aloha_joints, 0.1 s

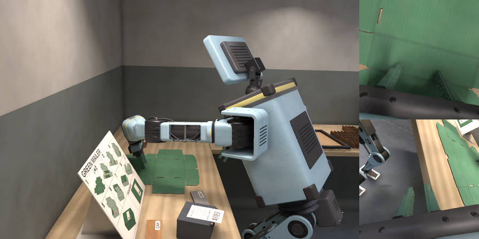R joints 69 73 -73 132 98 -34 76, 329 -149 8, 3 79 -61, 61 47 64, 22. L joints 114 24 -100 53 -69 86 -116, 606 197 18, -26 -20 -94, -61 80 0, 70. Torso joints 378. Base. Camera -367 1242 631, 56 -79 -25, -81 -59 3
[1.994, 0.414, -1.747, 0.923, -1.196, 1.500, -2.026, 0.63, 1.205, 1.267, -1.269, 2.309, 1.703, -0.600, 1.318, 0.20, 0.378, 0.000, 0.000, 0.000]

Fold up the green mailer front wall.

[1.981, 0.361, -1.742, 0.958, -1.200, 1.471, -1.947, 0.64, 1.206, 1.266, -1.268, 2.308, 1.705, -0.602, 1.317, 0.20, 0.378, 0.000, 0.000, 0.000]
